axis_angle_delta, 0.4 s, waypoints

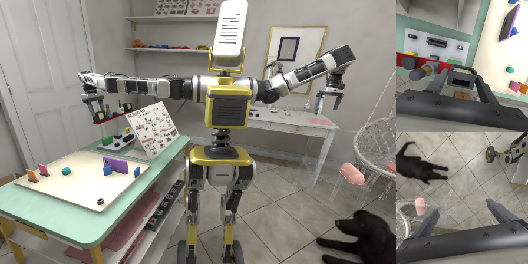R 192 -649 339, 0 0 -100, 0 100 0, 110. L 261 702 244, -6 -20 -98, -95 32 0, 65. Base. Camera -798 163 560, 93 -6 -37, -5 -100 4

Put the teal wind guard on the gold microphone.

right position: 0.0 0.0 0.0
left position: -2.1 0.4 5.0; rotation: 0.51 -0.11 0.85 3.3; gripper: 5.6
base: 0.0 0.0 0.0
